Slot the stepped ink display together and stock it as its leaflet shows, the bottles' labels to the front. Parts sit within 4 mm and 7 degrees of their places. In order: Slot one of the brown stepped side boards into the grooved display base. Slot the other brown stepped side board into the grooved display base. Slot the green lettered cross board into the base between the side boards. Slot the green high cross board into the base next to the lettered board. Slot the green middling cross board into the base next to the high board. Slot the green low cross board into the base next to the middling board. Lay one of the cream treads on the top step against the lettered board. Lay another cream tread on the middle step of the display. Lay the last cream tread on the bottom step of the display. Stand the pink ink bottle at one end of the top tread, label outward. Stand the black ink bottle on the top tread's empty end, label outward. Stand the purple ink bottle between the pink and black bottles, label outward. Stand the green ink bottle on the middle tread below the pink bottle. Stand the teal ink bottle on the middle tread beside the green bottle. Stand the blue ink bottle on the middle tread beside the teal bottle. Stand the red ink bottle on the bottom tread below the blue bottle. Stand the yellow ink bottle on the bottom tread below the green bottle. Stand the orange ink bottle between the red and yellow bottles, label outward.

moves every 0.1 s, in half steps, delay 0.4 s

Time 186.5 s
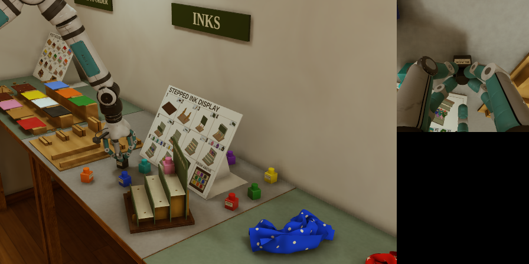C523 R430675614509599514495486599054t500475647i516495647m509512648r462553646l485495648e376525587

R500462500
R500472500
R500486500
hold
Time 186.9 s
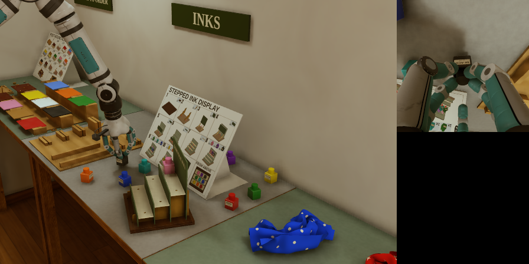C523 R430671613509599515494486599055t500475647i515495647m510513648r462553646l484496648e374522586

hold
R504492486500504500500
R512484470500508500500
R521472447500514500500
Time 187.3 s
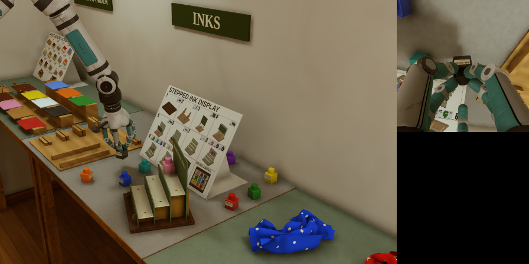C523 R430665614509599514495486599055t500475647i515495647m510513648r462553646l484496648e371518585

R528464430500520500500
R535458417500522500500
R539456412500524503500
R540452410500526503500
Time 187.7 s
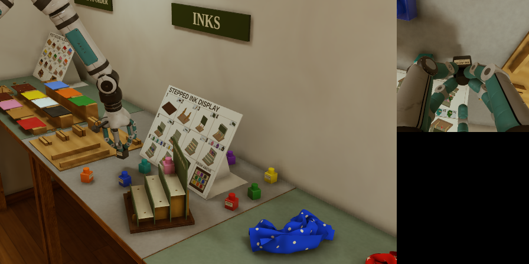C523 R431663611510599514497486599055t500475647i515495647m510513648r462553646l484496648e371518583

R537454410498526501500
R537454410500524500500
R537454410500524500500
R539454412498524501500
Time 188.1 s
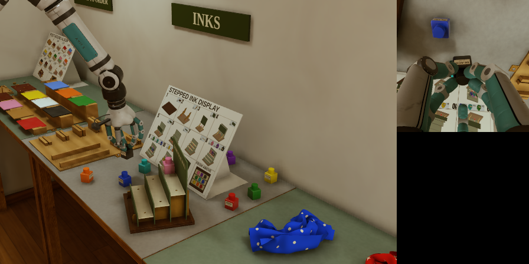C523 R439655594511599513514486598055t500475647i515495647m510513648r462553646l484496648e369514574

R539454412498526501500
R537454410500526500500
R537454410500524500500
R539454412500524500500
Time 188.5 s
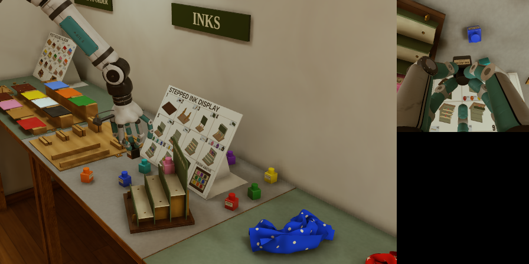C523 R448645574512599511532486594055t500475647i515495647m510513648r462553646l484496648e367512565

R542458412500524500500
R553470416500524500500
R563484422500520500500
R570506440499514498500
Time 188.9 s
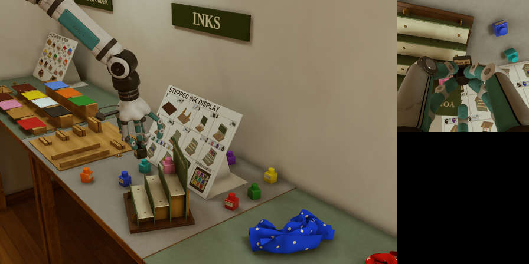C523 R457635555513599508549486586055t500475647i515495647m510513648r462553646l484496648e367512558

R571522460499510498500
R555524478
R534518491
R513506497
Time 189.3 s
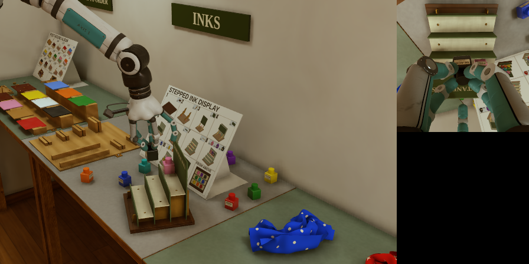C523 R469629537514599507563486576055t500475647i515495647m510513648r462553646l484496648e373518551

R501500502
hold
hold
hold
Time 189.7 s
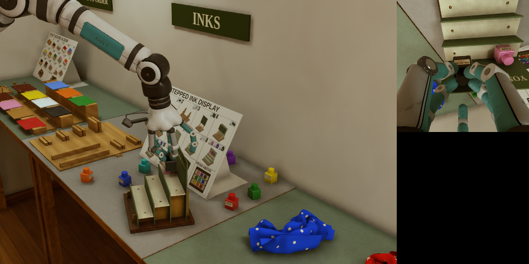C523 R481634531514599506567486573055t500475647i515495647m510513648r462553646l484496648e382529548

hold
R496496501
hold
hold
hold
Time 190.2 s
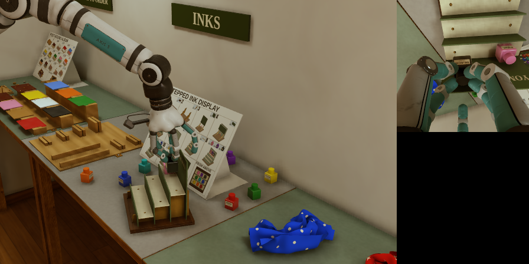C523 R482635531515599506566486573055t500475647i515495647m510513648r462553646l484496648e382530548

R498508501
R500520503
R501536502500502500500
R504546502499504498500
R504548502
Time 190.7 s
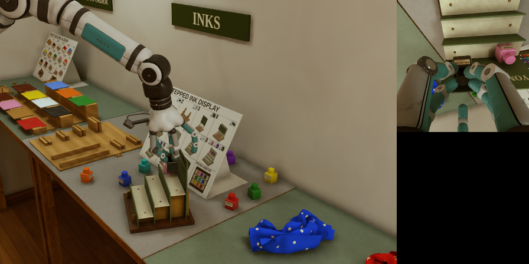C523 R482634531515599506566486573055t500475647i515495647m510513648r462553646l484496648e382529548

R503538503
R501526502
R498516501
R498508501
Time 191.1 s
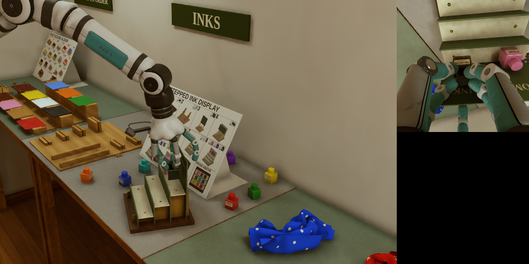C523 R483642531515599505568486572055t500475647i515495647m510513648r462553646l484496648e385533547

hold
hold
R497500500i506498500m501502500l494498500
Rm502503500
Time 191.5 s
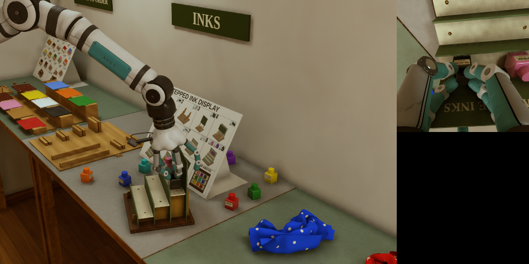C523 R484649531515599505568486572055t500475647i515495647m510513648r462553646l484496648e387537547

Ri506498500m503504500l494498500
Ri505498500l494498500
Ri506498501m501500500l498499500
Ri506498502m499499500
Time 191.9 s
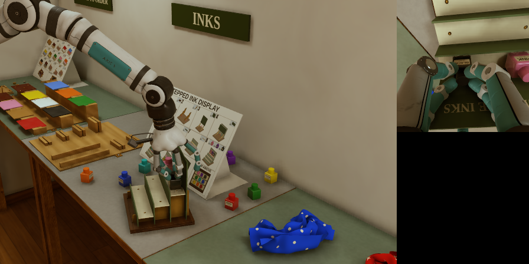C523 R484649531515599505568486572056t500475647i517495647m510514648r462553646l482496647e387537547

Rm499498500l501500500
Ri501500502m499499500
Ri497501501
Ri494502500
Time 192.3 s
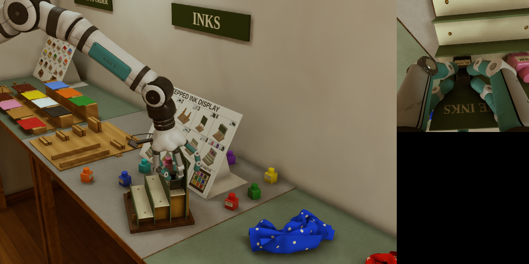C523 R484650531515599505568486572058t500475647i523493647m512516648r462553646l477494647e387537547

Ri493502499
Ri494502499
Ri497501499
Ri502499499
R497496500499498498500i506498500
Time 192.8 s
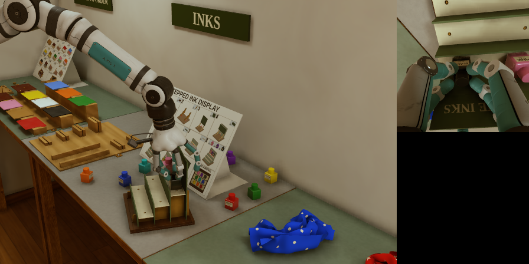C523 R484649531515599505568486572057t500475647i520494648m511515648r462553646l478494647e387537547

R497496500499494498500i506498500
R497494500499492498500m500501499l500499500
R497494500497492497500
R497494500497492497500l499499499
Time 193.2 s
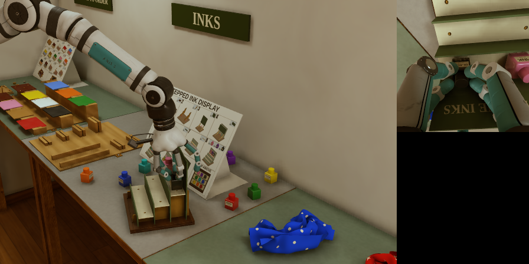C523 R484650531515599505568486572057t500475647i517494646m511515648r462553646l478494647e387538547

Rm501501500
Ri501500500
hold
hold
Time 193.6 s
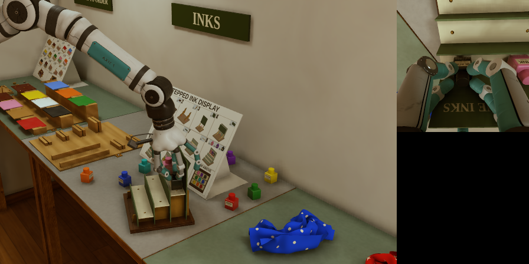C523 R484649531517599504563486576057t500475647i522493646m511516647r462553646l478493647e387537547

Ri494502500m496495500l506502500
hold
Ri494502500l506502500
Ri496501500l506502500
Rm498497498l506501500
Rm497495497l506501500
